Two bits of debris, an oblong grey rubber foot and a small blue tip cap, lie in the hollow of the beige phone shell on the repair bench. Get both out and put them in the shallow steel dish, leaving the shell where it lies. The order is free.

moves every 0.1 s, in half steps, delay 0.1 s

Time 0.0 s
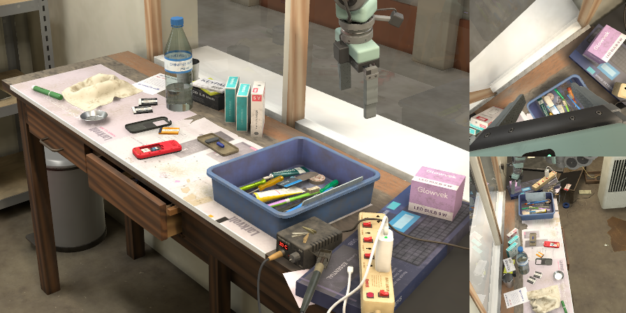C526 R564652634510598519530515406110e519541634

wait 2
Re507490490
Re513484482
Re513486482
Re511488483
hold
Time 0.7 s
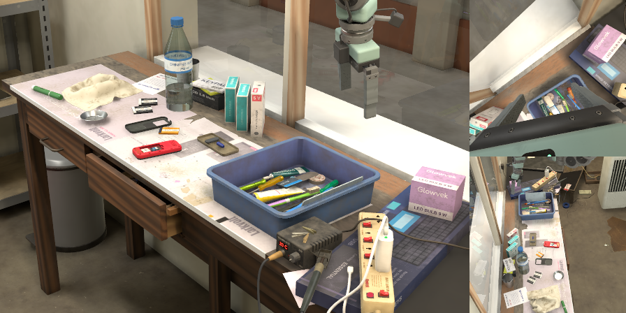C526 R564652634510598519530515406110e521538631

Re504494487
hold
Re505494483
hold
hold
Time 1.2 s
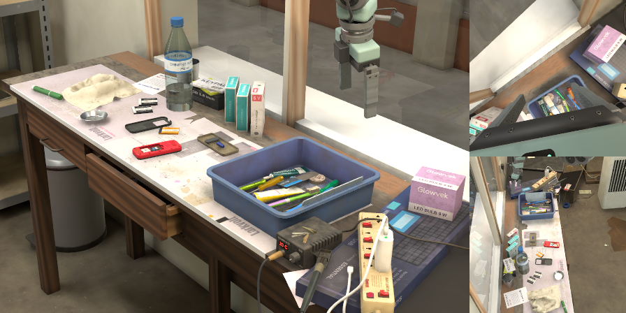C526 R564652635510598519530515406110e523537628

Re499496489
hold
hold
Re497502489
hold
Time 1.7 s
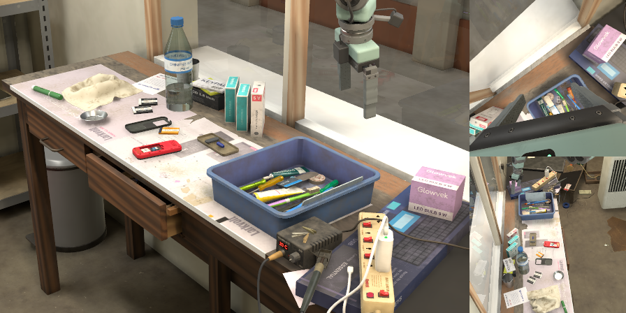C526 R564652635510598519530515406110e523536626

Re489504485
hold
Re490506488
hold
Re487510488
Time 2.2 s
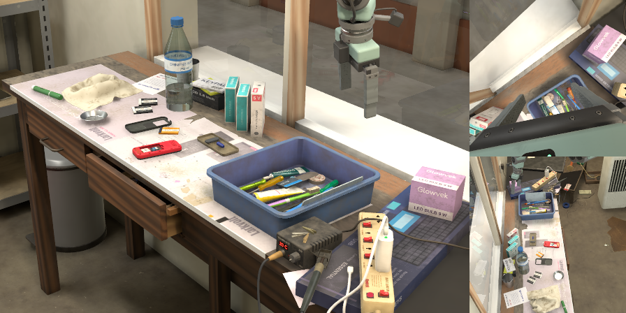C526 R564652635510598519530515406110e521537623

hold
Re485514487
Re485518484
hold
Re485514489
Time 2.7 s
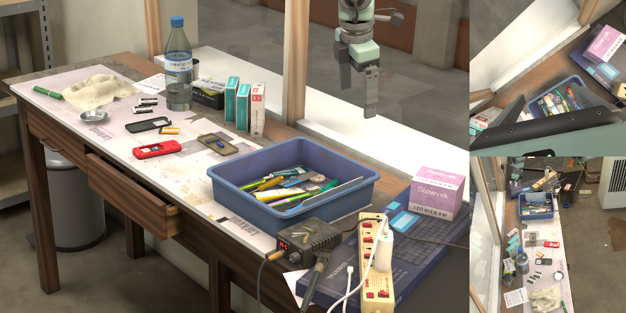C526 R564652634510598519530515406110e518540620

Re481518488
Re480520490
Re481522491
Re483520492
Re484520494
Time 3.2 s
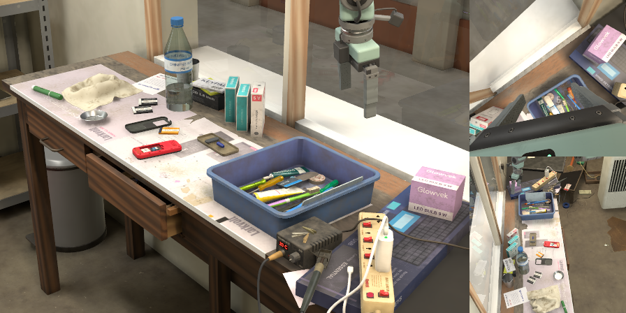C526 R564652634510598519530515406110e514545618

Re480524495
R499502501e481530497
Re484530499
Re482532502
R500500500e480534507
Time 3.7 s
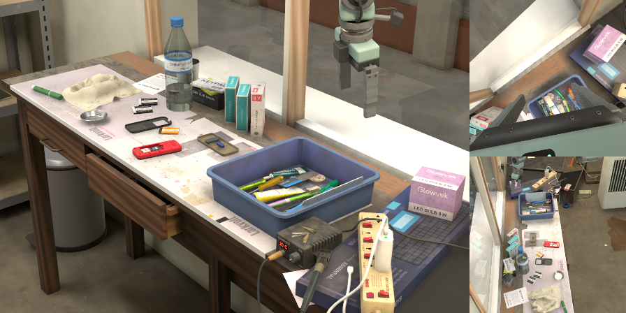C526 R564652634510598519530515406110e509551617

Re482532511
Re482536516
R503500500e484534521
Re490534523
Re490528523
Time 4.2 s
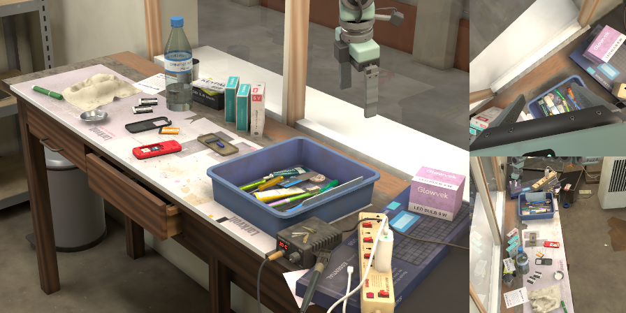C526 R564652634510598519530515406110e505560620

R497502500e493530523
Re493528523
Re495522520
Re499518516
R493504507499500499460
